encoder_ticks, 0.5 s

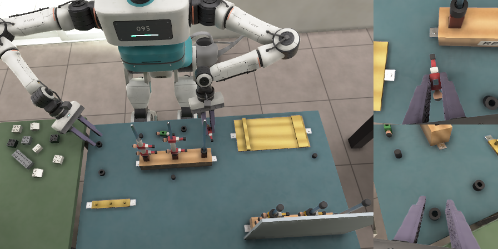R joints 103 80 -126 119 -75 35 -38, 420 -238 763, 28 55 -79, 89 -46 0, 37. L joints 93 57 -114 137 -128 77 100, 389 233 750, 37 8 -93, 22 -98 0, 17. Torso joints 250. Base. Camera 943 182 1835, -47 -3 -88, 1 100 -4
3218,2958,615,3400,1191,2449,1613,37,3105,2701,750,3610,594,2927,3186,17,250,0,0,2048

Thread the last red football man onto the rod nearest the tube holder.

3219,2957,615,3401,1188,2450,1618,37,3086,2607,784,3540,654,3021,3429,0,250,0,0,2048
